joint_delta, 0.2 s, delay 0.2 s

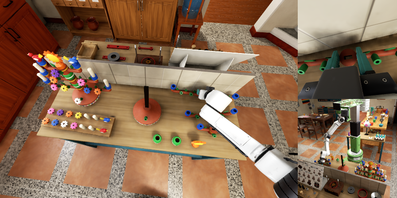R joints 40 49 -109 71 13 -37 63, 968 42 67, 63 11 -77, 18 -98 0, 43. Torso joints 599. Base. Head 20 63. Camera 502 217 720, 43 16 -89, 35 -94 0

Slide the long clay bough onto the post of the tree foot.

R535541487698511344523488
